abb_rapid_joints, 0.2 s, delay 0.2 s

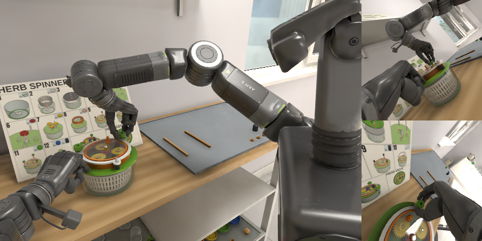R joints 132 8 -126 61 111 -113 142, 574 -174 131, 0 0 -100, -26 -97 0, 19, tips 15 28 124, 24 63 126, 6 62 125, -10 43 56, -22 42 51. L joints 102 38 -102 85 14 33 75, 578 -8 96, 15 -75 -64, -12 63 -77, 0, tips 21 -44 80, 17 -51 125, 6 -44 74, -10 -40 66, -22 -39 60. Torso joints 176. Base. Camera 182 385 467, 30 -86 -40, -94 -34 2
T_ROB_R: MoveAbsJ [132.3,7.8,-125.9,60.9,110.6,-112.9,141.5], vmax, fine, tool0;
T_ROB_R: g_MoveTo 19.1;
T_ROB_R: Set_thumb [15.0,28.5,124.5];
T_ROB_R: Set_index [23.6,62.7,125.8];
T_ROB_R: Set_middle [5.9,62.4,125.3];
T_ROB_R: Set_ring [-10.1,42.7,56.0];
T_ROB_R: Set_little [-22.2,42.0,50.5];
T_ROB_L: MoveAbsJ [102.5,37.9,-101.9,84.8,13.5,33.3,75.3], vmax, fine, tool0;
T_ROB_L: g_MoveTo 0.0;
T_ROB_L: Set_thumb [20.8,-44.0,80.3];
T_ROB_L: Set_index [17.2,-50.9,125.4];
T_ROB_L: Set_middle [6.3,-43.7,74.3];
T_ROB_L: Set_ring [-10.1,-39.9,66.4];
T_ROB_L: Set_little [-22.4,-39.0,59.6];
Set_torso [175.8];
Set_base [0.0,0.0,0.0];

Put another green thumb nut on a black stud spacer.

T_ROB_R: MoveAbsJ [139.7,17.7,-124.4,84.0,97.3,-94.8,117.8], vmax, fine, tool0;
T_ROB_R: g_MoveTo 32.5;
T_ROB_R: Set_thumb [15.0,21.7,124.3];
T_ROB_R: Set_index [22.9,69.3,125.5];
T_ROB_R: Set_middle [5.9,70.4,125.2];
T_ROB_R: Set_ring [-10.1,42.2,59.5];
T_ROB_R: Set_little [-21.7,40.5,53.5];
T_ROB_L: MoveAbsJ [102.5,37.8,-102.1,84.8,13.4,33.2,75.3], vmax, fine, tool0;
T_ROB_L: Set_thumb [20.7,-44.1,80.3];
T_ROB_L: Set_index [17.2,-48.0,123.4];
T_ROB_L: Set_middle [6.2,-43.5,74.4];
T_ROB_L: Set_ring [-9.9,-40.6,66.8];
T_ROB_L: Set_little [-22.3,-39.0,59.5];
Set_torso [174.6];
Set_base [0.1,0.0,0.0];
